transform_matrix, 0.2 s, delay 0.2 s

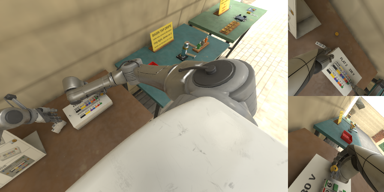R 635 -128 77, 0 0 -100, -5 -100 0, 17, tips 16 34 134, 26 67 135, 6 67 135, -11 46 60. L 618 84 194, 15 -88 -45, -27 -48 84, 40, tips 30 -104 101, 29 -155 104, 5 -166 111, -19 -156 105. Base. Head -43 58. Camera 105 -46 759, 38 -36 -85, -69 -73 0
right matrix: 0.999 -0.051 -0.002 0.635 -0.051 -0.999 0.001 -0.128 -0.002 -0.001 -1.000 0.077; gripper: 0.017; thumb: 0.016 0.034 0.134; index: 0.026 0.067 0.135; middle: 0.006 0.067 0.135; ring: -0.011 0.046 0.060
left matrix: 0.952 -0.268 0.148 0.618 0.002 -0.476 -0.879 0.084 0.306 0.837 -0.453 0.194; gripper: 0.040; thumb: 0.030 -0.104 0.101; index: 0.029 -0.155 0.104; middle: 0.005 -0.166 0.111; ring: -0.019 -0.156 0.105
base: 0.000 0.000 0.000
head: -0.756 1.018

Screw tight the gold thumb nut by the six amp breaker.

right matrix: 0.998 -0.069 -0.005 0.635 -0.069 -0.998 0.000 -0.128 -0.005 0.001 -1.000 0.077; gripper: 0.021; thumb: 0.016 0.032 0.134; index: 0.026 0.069 0.136; middle: 0.007 0.068 0.135
left matrix: 0.952 -0.269 0.148 0.618 0.002 -0.477 -0.879 0.084 0.307 0.837 -0.453 0.194; thumb: 0.031 -0.104 0.101; middle: 0.005 -0.165 0.111
